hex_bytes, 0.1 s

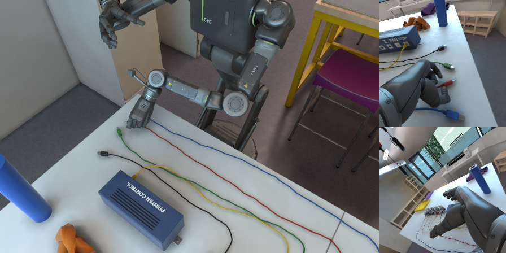R -202 526 792, 78 18 -60, -60 -9 -80, 96, tips 15 -12 123, 21 106 124, 4 106 125, -13 107 122, -28 104 102. L -258 938 769, -40 91 13, 30 0 95, 14, tips 17 -26 106, 18 -67 108, 6 -43 74, -10 -40 66, -21 -39 60. Base. Camera 953, -2 78 62, 100 3 0

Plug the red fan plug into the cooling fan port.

800800800800800800000800800800800800800800800800800800800800800800806800848800800800E758007E0800800820800800800800800800800800800800800800800
